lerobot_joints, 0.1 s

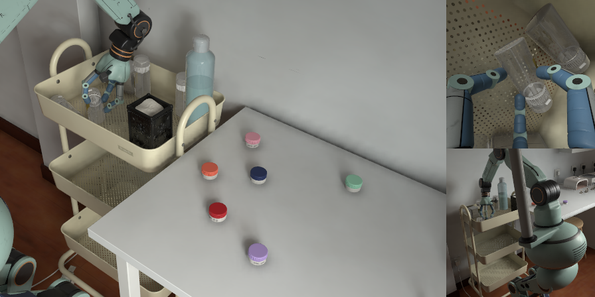R joints 1 44 85 17 60 -93, 460 53 3, -32 26 -91, 20 96 20, 48, tips 0 -31 145, 29 16 146, -28 15 146. Torso joints 195. Base. Camera -433 -831 821, 69 37 -62, 52 -85 6
{"j1.pos": 1.2, "j2.pos": 44.4, "j3.pos": 85.4, "j4.pos": 17.2, "j5.pos": 60.4, "j6.pos": -93.0, "grip.pos": 33, "thumb_x.pos": 0.0, "thumb_y.pos": -30.5, "thumb_z.pos": 145.4, "index_x.pos": 29.3, "index_y.pos": 16.5, "index_z.pos": 146.4, "middle_x.pos": -27.6, "middle_y.pos": 14.6, "middle_z.pos": 145.8, "t1.pos": 194.9, "forward.pos": 0.0, "left.pos": 0.0, "turn_left.pos": 0.0}

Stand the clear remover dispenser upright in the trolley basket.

{"j1.pos": 3.1, "j2.pos": 44.1, "j3.pos": 86.1, "j4.pos": 19.1, "j5.pos": 59.4, "j6.pos": -90.9, "grip.pos": 23, "thumb_x.pos": 0.0, "thumb_y.pos": -29.7, "thumb_z.pos": 145.2, "index_x.pos": 23.8, "index_y.pos": 13.6, "index_z.pos": 144.9, "middle_x.pos": -24.7, "middle_y.pos": 14.5, "middle_z.pos": 145.1, "t1.pos": 194.9, "forward.pos": -0.1, "left.pos": 0.0, "turn_left.pos": 0.0}
